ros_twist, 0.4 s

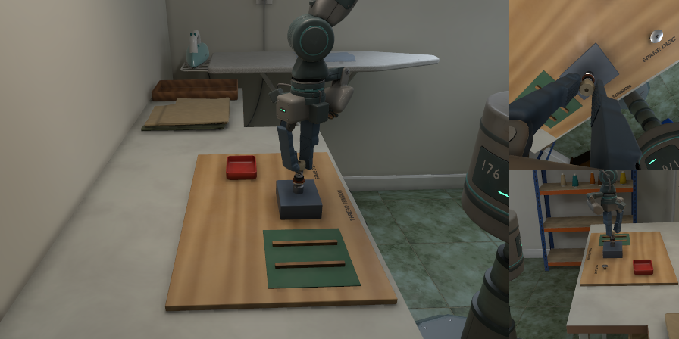R 561 -121 112, 0 0 -100, -95 -32 0, 23. Camera 874 569 472, -26 -86 -45, -96 29 -1

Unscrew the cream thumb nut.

twist: {linear: {x: 0.010, y: -0.012, z: 0.000}, angular: {x: 0.00, y: 0.01, z: 1.61}}
gripper: {position: 0.000}
